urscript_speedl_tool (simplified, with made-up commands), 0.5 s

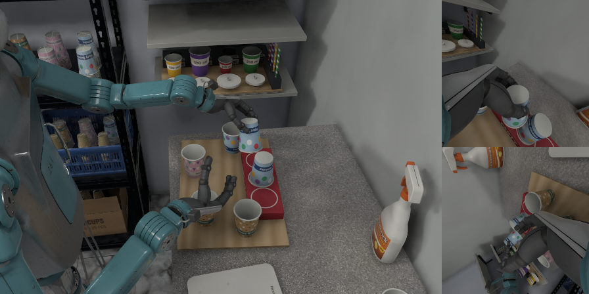R 4 677 666, 34 -42 84, 54 82 19, 87, tips 15 -4 124, 21 98 125, 4 98 125. L 92 724 906, 69 53 -50, -46 -22 -86, 48, tips 15 -14 125, 21 -76 125, 4 -78 126. Base. Camera 1812, 0 67 74, 100 -1 0

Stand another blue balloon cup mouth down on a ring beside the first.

right: speedl(in_tool([0.000, 0.000, 0.000, 0.00, 0.00, 0.00]), a=5)
right: rq_move(21)
right: set_thumb([0.000, 0.000, 0.000])
right: set_index([0.000, 0.000, 0.000])
right: set_middle([0.000, 0.000, 0.000])
left: speedl(in_tool([-0.018, -0.036, 0.086, 0.22, -0.37, 0.33]), a=5)
left: rq_move(167)
left: set_thumb([-0.002, -0.002, -0.002])
left: set_index([0.000, 0.000, 0.000])
left: set_middle([0.000, 0.000, 0.000])
set_base([0.000, 0.000, 0.000])
